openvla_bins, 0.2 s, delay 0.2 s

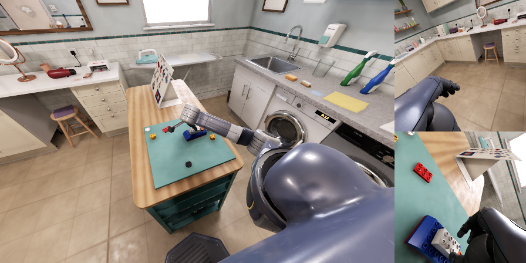R -18 -29 745, 35 51 79, -43 -67 61, 17, tips 15 24 124, 15 69 126, 7 43 73, -10 40 66, -21 39 59. L -437 333 159, -5 37 93, 92 38 -11, 96, tips 15 12 123, 21 -106 124, 4 -106 125, -13 -107 122, -28 -104 102. Base. Head -33 45. Camera 593, 0 -70 -71

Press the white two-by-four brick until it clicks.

128 129 128 129 126 128 5 128 128 128 128 128 128 128 128 128 128 128 128 128 128 128 128 128 128 128 128 128 255 128 128 128 128 128 128 128 128 128 128 128 128 128 128 128 128 128 128 128 128
